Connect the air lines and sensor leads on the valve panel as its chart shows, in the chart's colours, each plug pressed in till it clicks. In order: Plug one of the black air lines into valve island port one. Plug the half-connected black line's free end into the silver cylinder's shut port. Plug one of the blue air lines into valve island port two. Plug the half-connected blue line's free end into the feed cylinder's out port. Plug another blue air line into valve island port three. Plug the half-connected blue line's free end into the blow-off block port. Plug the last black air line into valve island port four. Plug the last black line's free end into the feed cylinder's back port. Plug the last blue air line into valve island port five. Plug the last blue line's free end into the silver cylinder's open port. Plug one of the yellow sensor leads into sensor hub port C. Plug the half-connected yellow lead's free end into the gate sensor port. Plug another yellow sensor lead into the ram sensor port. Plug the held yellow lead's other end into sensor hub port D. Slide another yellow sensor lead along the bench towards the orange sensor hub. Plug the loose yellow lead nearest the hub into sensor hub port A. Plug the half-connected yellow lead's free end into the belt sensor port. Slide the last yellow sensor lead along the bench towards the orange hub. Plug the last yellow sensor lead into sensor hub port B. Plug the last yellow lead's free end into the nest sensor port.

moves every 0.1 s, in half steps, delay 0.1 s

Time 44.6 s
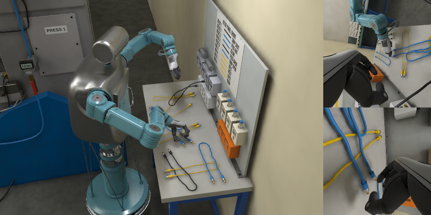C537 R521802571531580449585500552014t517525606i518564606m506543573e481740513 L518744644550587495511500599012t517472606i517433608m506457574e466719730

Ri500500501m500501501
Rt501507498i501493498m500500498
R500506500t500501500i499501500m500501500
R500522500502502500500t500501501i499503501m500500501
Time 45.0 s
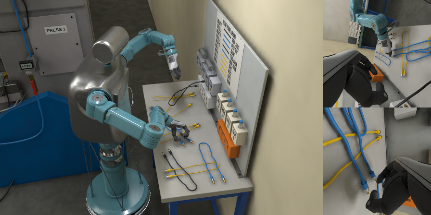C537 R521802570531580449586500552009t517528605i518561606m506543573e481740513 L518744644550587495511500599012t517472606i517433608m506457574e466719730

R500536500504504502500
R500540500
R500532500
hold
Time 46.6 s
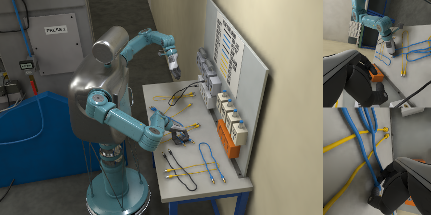C537 R521810570529581450586500550002t518534605i518558607m507544572e480745513 L518744644550587495511500599012t517472606i517433608m506457574e466719730

R482434501t501507498i502492497m500500497e506466490 L517506431500518498500
R451436484m500500497e495472474 L521508409498526498500
R427452469t501508496i502490495m500500497e487478464 L524508399498528496500
R419470465t501510495i501489493m500500497 L524508395498528496500
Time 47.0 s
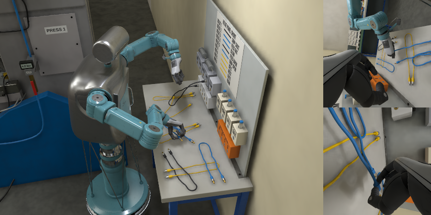C537 R514798569529582450586500551002t518534606i519558608m507544568e481739511 L522745629549586487525500597012t517472606i517433608m506457574e477720723

R435484470t501512494i501487492m500500497 L524508395498528496500
R465494483t501514493i503486491m500500497 L524508395498530496500
Rm500500497 L526506395498530496500
Rt502509496i499490494 L526506397498528496500e550506406
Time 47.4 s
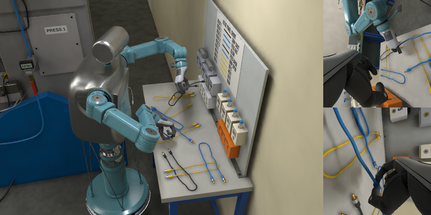C537 R504795564529581450586500551001t517535605i521557608m507544564e478738505 L527747606548585476545500589012t517472606i517433608m506457574e492722705

Rt502506498i500493496m500501498 L524508397496528496500e542504403
L524512397496528496500
L521528407496530496500
R500500500 L517558431496530496500
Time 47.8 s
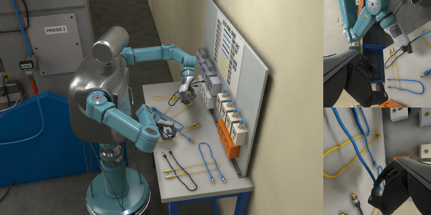C537 R504795564529581450586500550002t518534606i518558608m507545562e478739505 L532749584543583465562501578012t517472606i517433608m506457574e501723684

L512584456496528496500
L505600482498524496500
L500608496498522496500e491558486
L500610500498520498500e488556488
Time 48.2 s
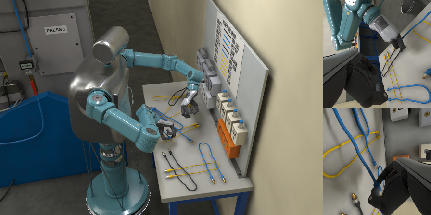C537 R504795564529581450586500550002t518534606i518558608m507545562e478739505 L534767576537582456576500564012t517472606i517433608m506457574e503734672

L500610500498520498500e487556481
L500610500498520498500e485556475
L500606502498516498500e483550473
L500594502e483542477
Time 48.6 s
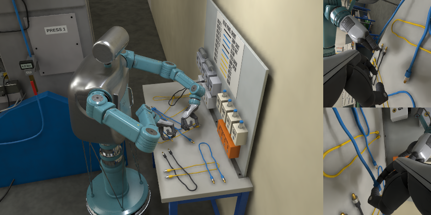C537 R504795564529581450586500550002t518534606i518558608m507545562e478739505 L533790576531580449585501553012t517472606i517433608m506457574e500746668

L500572500e487532483
L500538500
hold
hold
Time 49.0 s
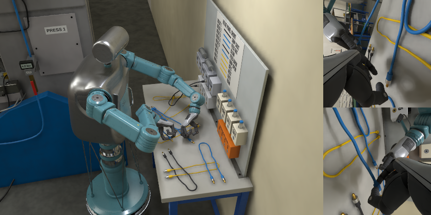C537 R504795564529581450586500550002t518534606i518558608m507545562e478739505 L533802576530580448586500551012t517472606i517433608m506457574e497753664

hold
hold
hold
hold
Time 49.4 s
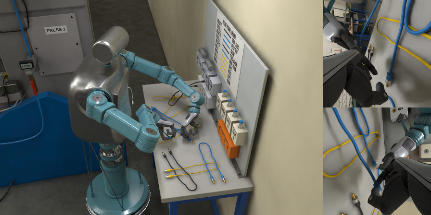C537 R504795564529581450586500550002t518534606i518558608m507545562e478739505 L533802576530580449586500551012t517472606i517433608m506457574e497753664

L500500500
hold
hold
L498508498500490500500
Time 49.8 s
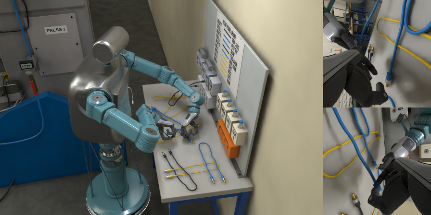C537 R504795564529581450586500550002t518534606i518558608m507545562e478739505 L533802576530580449586500551012t517472606i517433608m506457574e497753664

L498518498500478500500
L496524498500470498500
Ri502492495 L496522498498470498500
L496528498498480500500
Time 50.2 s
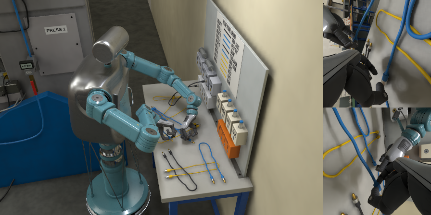C537 R504795564529581450586500550002t518534606i518558608m507545562e478739505 L533806575539580454577500564012t517472606i517433608m506457574e496755668

L498534500498490500500
L500524498500496500500
hold
hold
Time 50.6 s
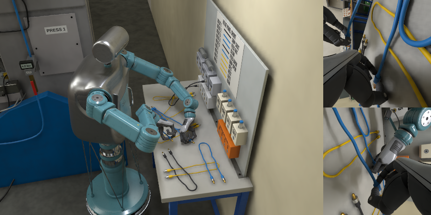C537 R504795564529581450586500550002t518534606i519558608m507545562e478739505 L533811575542580457572500570012t517472606i517434608m506457574e494758670

Lt500498500i500503500
Lt501495500i501505500
hold
Li500505500
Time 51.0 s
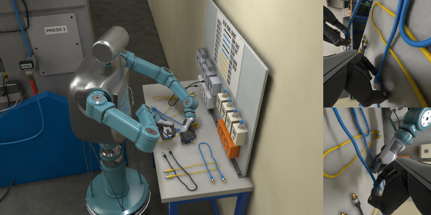C537 R504795564529581450586500550002t518534606i519558608m507545562e478739505 L533811575542580457572500570007t518469606i518437607m506457574e494758669

Li500505500
Lt500499500
Lt500501500i500500501
Rt502506498 Lt500495497i501505497m500500499
